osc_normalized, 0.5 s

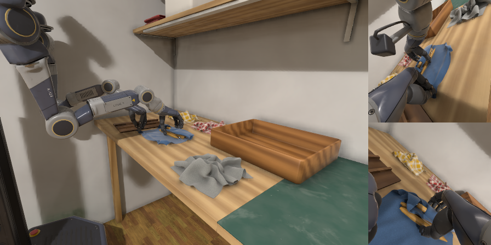R 584 -63 786, 18 6 -98, 95 26 19, 57, tips 16 11 125, 21 83 126, 4 84 125, -12 78 122, -27 80 109. L 450 17 786, 5 -2 -100, -88 47 -5, 0, tips 13 -48 122, 22 -48 125, 3 -46 125, -13 -47 122, -28 -49 109. Base. Camera 226 -893 1070, 44 86 -27, 89 -46 1

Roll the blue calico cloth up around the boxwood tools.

[0.000, 0.006, 0.004, -0.013, 0.023, 0.000, -0.36, -0.004, -0.080, 0.001, 0.001, 0.049, 0.000, -0.001, 0.033, 0.002, 0.000, 0.062, 0.001, -0.002, 0.053, -0.001, 0.000, 0.000, 0.000, 0.000, 0.000, 0.000, 1.00, 0.000, 0.000, 0.000, 0.000, 0.000, 0.000, 0.000, 0.000, 0.000, 0.000, 0.000, 0.000, 0.000, 0.000, 0.000, 0.000, 0.000, 0.000]
